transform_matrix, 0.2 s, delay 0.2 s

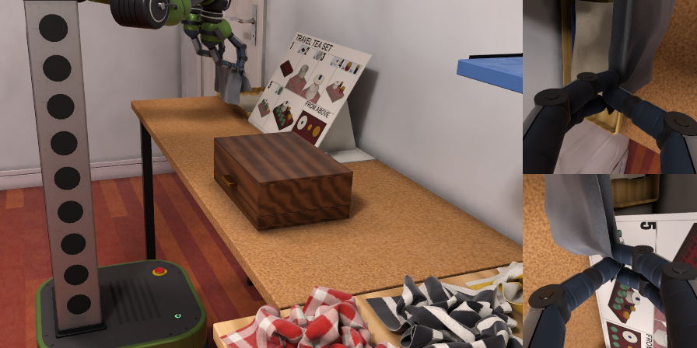R 368 17 957, 55 6 -83, 84 -1 55, 0, tips 0 -1 143, 12 9 147, -12 13 144. L 366 192 959, 55 -7 -84, -84 -2 -55, 0, tips 0 3 140, 12 -2 147, -12 -10 142. Base. Camera -164 -1586 1263, 34 87 -35, 94 -35 3
right matrix: -0.024 0.837 0.547 0.368 0.998 -0.011 0.061 0.017 0.057 0.548 -0.835 0.957; gripper: 0.000; thumb: 0.000 -0.001 0.143; index: 0.012 0.009 0.147; middle: -0.012 0.013 0.144
left matrix: -0.019 -0.838 0.546 0.366 -0.997 -0.023 -0.070 0.192 0.072 -0.546 -0.835 0.959; gripper: 0.000; thumb: 0.000 0.003 0.140; index: 0.012 -0.002 0.147; middle: -0.012 -0.010 0.142
base: 0.000 0.000 0.000

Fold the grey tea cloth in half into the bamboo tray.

right matrix: -0.025 0.834 0.552 0.368 0.998 -0.014 0.066 0.082 0.063 0.552 -0.831 0.958; thumb: 0.000 0.021 0.128; index: 0.012 -0.016 0.134; middle: -0.012 -0.002 0.138
left matrix: -0.012 -0.831 0.557 0.367 -0.998 -0.028 -0.064 0.258 0.069 -0.556 -0.828 0.959; thumb: 0.000 -0.012 0.131; index: 0.012 0.022 0.134; middle: -0.012 -0.004 0.140
